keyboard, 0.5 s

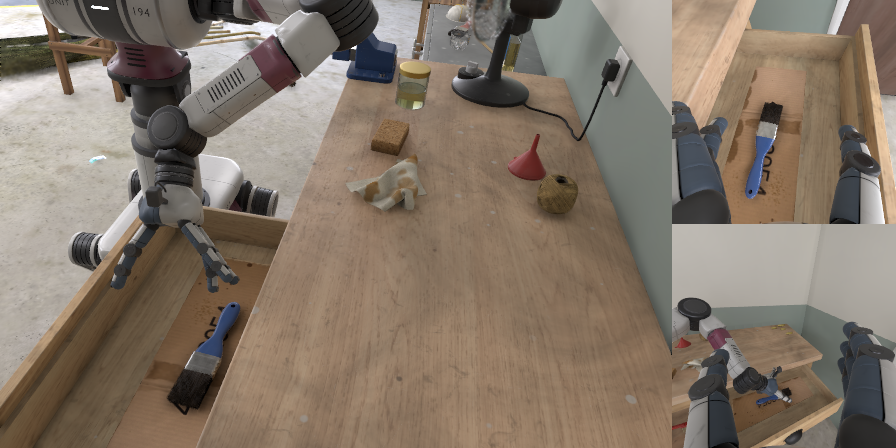R -434 163 770, 80 7 -60, -58 -16 -80, 126, tips 0 -75 145, 23 74 147, 0 74 147, -23 74 147. L -224 593 587, 0 69 -72, -99 9 8, 126, tips 0 75 145, 23 -101 130, 0 -74 146, -23 -99 133. Camera 1486, 4 62 78, 100 -6 0

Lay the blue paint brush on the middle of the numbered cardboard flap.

L> a4 r51 w11 index 0 -1 -1
